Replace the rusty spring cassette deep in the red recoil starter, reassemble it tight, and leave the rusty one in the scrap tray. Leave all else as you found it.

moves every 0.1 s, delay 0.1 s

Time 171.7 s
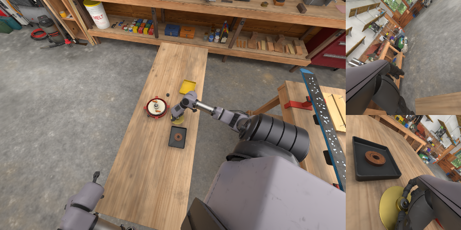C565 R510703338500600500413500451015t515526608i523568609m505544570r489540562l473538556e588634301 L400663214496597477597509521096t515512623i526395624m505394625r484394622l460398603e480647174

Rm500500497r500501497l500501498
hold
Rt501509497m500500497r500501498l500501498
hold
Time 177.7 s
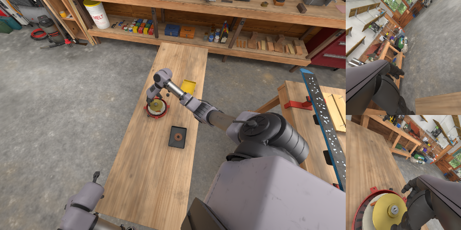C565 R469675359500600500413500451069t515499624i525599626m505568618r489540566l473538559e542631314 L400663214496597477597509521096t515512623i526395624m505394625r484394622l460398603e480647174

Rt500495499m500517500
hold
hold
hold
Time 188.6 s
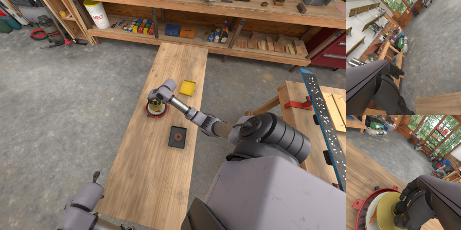C565 R470679358501600501401501512036t515521625i523572625m505572625r489540566l473538559e551641299 L400663214496597477597509521096t515512623i526395624m505394625r484394622l460398603e480647174

R500499501499443501500t500509498i500497499m500496499r500500498l500500499
R500498501499442500500t500503500i500498500m500498500r500500501l500500501
R500498501499446500500t500502501i500495501m500496501r500500501
R499498500498453500500t500501501m500497501r500500501l500500501
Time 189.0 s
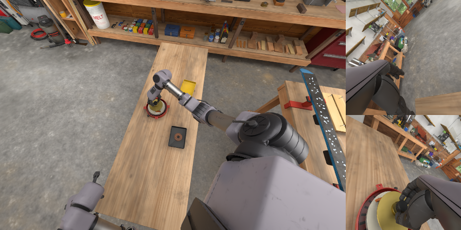C565 R470679359500600501424501435027t515527624i523570625m505569625r489540566l473538559e541631314 L400663214496597477597509521096t515512623i526395624m505394625r484394622l460398603e480647174

R500498499498464500500t500503500i500496500m500495500
R500498499499491499500t500501499m500499499
R500500499500520499500t501509497i500494498m500496498r500500499l500500499
R501501499500541499500t501519494i499490497m500493497r500500497l500500497
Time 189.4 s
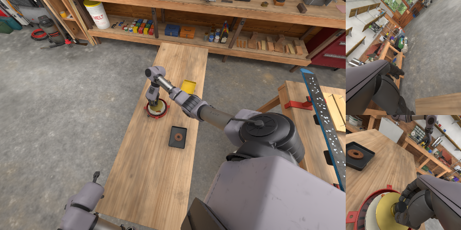C565 R470678358500600500448500415024t515527624i522567626m505566625r489540566l473538560e527622318 L400663214496597477597509521096t515512623i526395624m505394625r484394622l460398603e480647174

R500501500500551500500t502521494i499489497m500491497
R500501500500555501500t503522493i499488497m500489496r500500497
R500500499500557501500r500500497l500500498
R499500500500557501500l500500498
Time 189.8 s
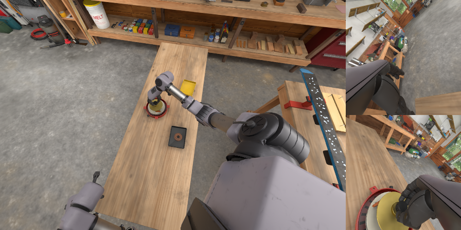C565 R470679358501600500404501472020t514531623i522566625m505565625r489540563l473538557e546634311 L400663214496597477597509521096t515512623i526395624m505394625r484394622l460398603e480647174

R499500500500557501500i499488496r500500497l500500498
R499500500501556501500m500490496r500501497l500500498
R499500500501557500500
R499500501501557500500t504521493r500501497l500501498
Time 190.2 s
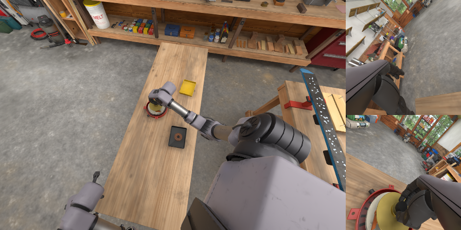C565 R470679358500600499414500552020t514530624i522565625m505565625r488541559l473538554e550643295 L400663214496597477597509521096t515512623i526395624m505394625r484394622l460398603e480647174

R499500501501557499500
R500500501501557499500
R499500501501557499500r500501499l500501498
R500500501501557499500
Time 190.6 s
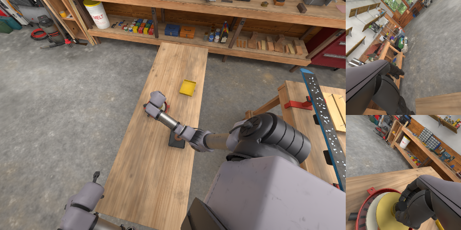C565 R470679358499600499480501598020t515530624i522565625m505565624r488541556l473539553e537644281 L400663214496597477597509521096t515512623i526395624m505394625r484394622l460398603e480647174

R500500501501556499500
R500500501501557499500
R500500501500554499500t502519493i499490497m500493497r500501500l500501500
R500500501500547498500t501515496i499492498m500495498
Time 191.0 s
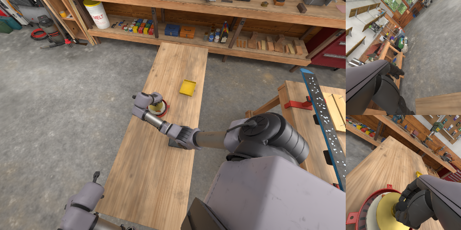C565 R470679358499600500558501581020t515530624i522565625m505564624r488542556l472540551e519637282 L400663214496597477597509521096t515512623i526395624m505394625r484394622l460398603e480647174

R500500501500538498500t501511497i500494499m500496499
R501500500500521499500t502510498i500495499m500496499
Rt503508498m500497499
Rt503507498i500496499m500498499
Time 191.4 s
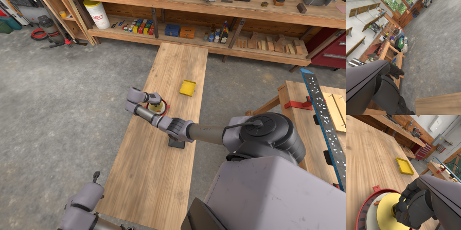C565 R470679358500600500588500548021t514529624i522565625m505565625r488543556l472540551e508628291 L400663214496597477597509521096t515512623i526395624m505394625r484394622l460398603e480647174

Rt502503499i500498499m500499500
R500500500500498500500t501503499r500499501l500499501
R500500500500486500500t500501500i500499500m500499500r500500501l500500501
R500500500500472500500t500501500i500500501m500500499r500501500l500501500
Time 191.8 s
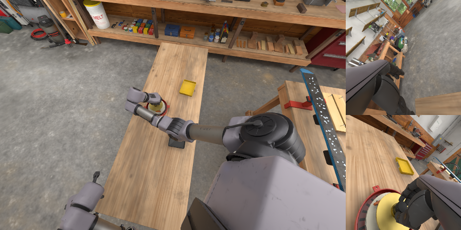C565 R470679358500600500586500551022t515528624i522566625m505565625r488543556l472540552e508628291 L400663214496597477597509521096t515512623i526395624m505394625r484394622l460398603e480647174

R501501499500458500500t499500500m500501500r500501499l500501499
R500501500500449500500t499500500i500501500
R501500500500444500500t499499500m500501500
R501499500500443500500t500497500i500503499m500503500
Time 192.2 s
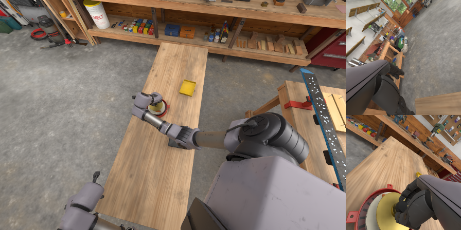C565 R470679358500600499538501592024t515527624i522567626m505567625r488544556l472541551e519637283 L400663214496597477597509521096t515512623i526395624m505394625r484394622l460398603e480647174

R501499500501445501500t500494500i501506499m500506500r500498503l500498503
R501500500500444501500i500505500m500505500r500499505l501497505
R501500500500443501500r500499505l501498505
R500499501500443501500t500499500r500499506l500499505
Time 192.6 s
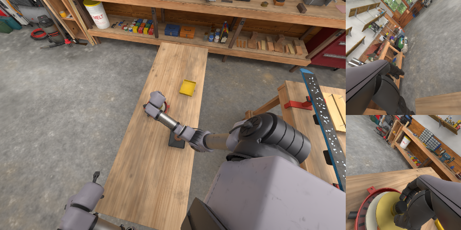C565 R470679358501600500459501591035t515522624i523572625m505572625r488542559l473538555e536644280 L400663214496597477597509521096t515512623i526395624m505394625r484394622l460398603e480647174

R500499501499444501500
R500499500499443501500r500498504l500500503
R500499500499443501500
R500499500498444501500t500502500i500498500m500499500r500499502
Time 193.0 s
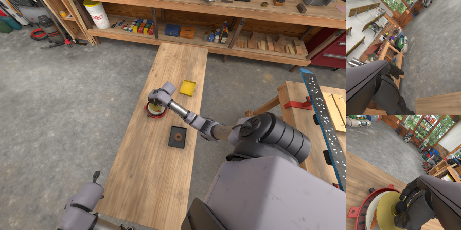C565 R470679358501600501405501532036t515521624i523573626m505572625r489540565l473538559e550643294 L400663214496597477597509521096t515512623i526395624m505394625r484394622l460398603e480647174

R500499501498443501500t500503500r500500501
R500498502498443501500t501510498i500495499m500496499r500501498l500500498
R500498502498444500500t500502500i500497500m500498500r500501500l500499500
R500498501499445500500t500503501i500495500m500496501
